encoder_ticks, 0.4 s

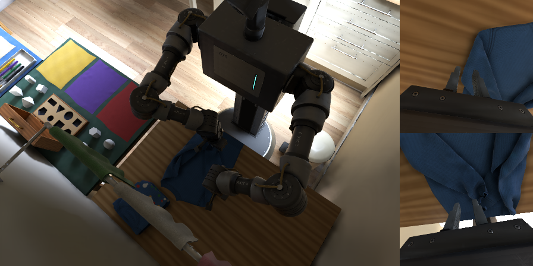R joints 91 -7 -109 114 -66 -7 30, 330 41 862, -5 9 -99, -1 -100 -9, 28. L joints 96 19 -122 102 -60 0 -9, 496 166 843, 0 0 -100, -1 -100 0, 28. Torso joints 738. Base. Camera 618 267 1949, -25 -28 -93, -60 79 -8
3083,1966,811,3342,1294,1973,2385,28,3144,2266,661,3211,1369,2045,1945,28,738,0,0,2048

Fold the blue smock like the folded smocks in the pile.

3048,1839,800,3225,1296,1994,2403,28,3124,2248,655,3147,1381,2056,1907,28,738,0,0,2048
